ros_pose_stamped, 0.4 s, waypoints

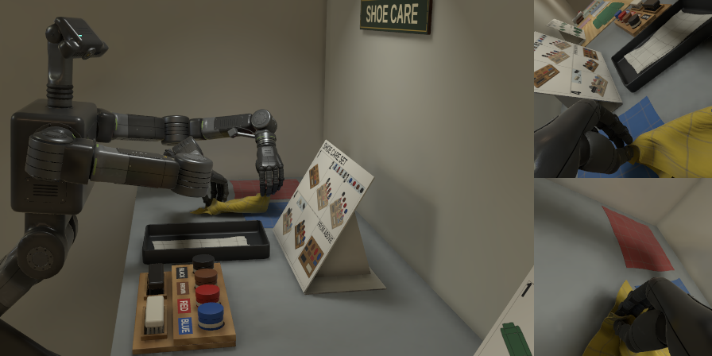R 417 236 23, 2 2 -100, 70 71 3, 0, tips 17 46 122, 21 59 125, 3 55 124, -13 52 121, -28 55 110. L 579 172 79, 0 -2 -100, 0 100 -2, 1, tips 15 -40 124, 21 -55 125, 4 -57 126, -12 -51 122, -28 -53 109. Base. Camera 328 -1640 602, 14 96 -25, 99 -14 0
right_pose: {position: {x: 0.4169, y: 0.2359, z: 0.0231}, orientation: {x: 0.379, y: 0.925, z: 0.012, w: 0.006}}
right_gripper: {position: 0.0000}
right_thumb: {thumb_x: 0.0171, thumb_y: 0.0456, thumb_z: 0.1217}
right_index: {index_x: 0.0211, index_y: 0.0594, index_z: 0.1255}
right_middle: {middle_x: 0.0035, middle_y: 0.0553, middle_z: 0.1244}
right_ring: {ring_x: -0.0127, ring_y: 0.0524, ring_z: 0.1214}
right_little: {little_x: -0.0278, little_y: 0.0548, little_z: 0.1095}
left_pose: {position: {x: 0.5788, y: 0.1719, z: 0.0789}, orientation: {x: 0.001, y: -1.000, z: 0.011, w: 0.001}}
left_gripper: {position: 0.0014}
left_thumb: {thumb_x: 0.0149, thumb_y: -0.0400, thumb_z: 0.1245}
left_index: {index_x: 0.0214, index_y: -0.0553, index_z: 0.1250}
left_middle: {middle_x: 0.0045, middle_y: -0.0574, middle_z: 0.1257}
left_ring: {ring_x: -0.0122, ring_y: -0.0511, ring_z: 0.1216}
left_little: {little_x: -0.0277, little_y: -0.0531, little_z: 0.1089}
base: {forward: 0.0000, left: 0.0000, turn_left: 0.000}

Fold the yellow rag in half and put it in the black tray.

right_pose: {position: {x: 0.4129, y: 0.2339, z: 0.0415}, orientation: {x: 0.380, y: 0.925, z: 0.012, w: 0.006}}
right_thumb: {thumb_x: 0.0164, thumb_y: 0.0506, thumb_z: 0.1199}
right_index: {index_x: 0.0206, index_y: 0.0499, index_z: 0.1225}
right_middle: {middle_x: 0.0047, middle_y: 0.0534, middle_z: 0.1237}
right_ring: {ring_x: -0.0127, ring_y: 0.0527, ring_z: 0.1214}
right_little: {little_x: -0.0278, little_y: 0.0538, little_z: 0.1095}
left_pose: {position: {x: 0.5787, y: 0.1719, z: 0.0790}, orientation: {x: 0.001, y: -1.000, z: 0.011, w: 0.001}}
left_gripper: {position: 0.0000}
left_thumb: {thumb_x: 0.0148, thumb_y: -0.0410, thumb_z: 0.1239}
left_index: {index_x: 0.0211, index_y: -0.0536, index_z: 0.1248}
left_middle: {middle_x: 0.0045, middle_y: -0.0572, middle_z: 0.1257}
left_ring: {ring_x: -0.0122, ring_y: -0.0510, ring_z: 0.1216}
left_little: {little_x: -0.0276, little_y: -0.0531, little_z: 0.1089}
base: {forward: 0.0002, left: 0.0000, turn_left: 0.000}
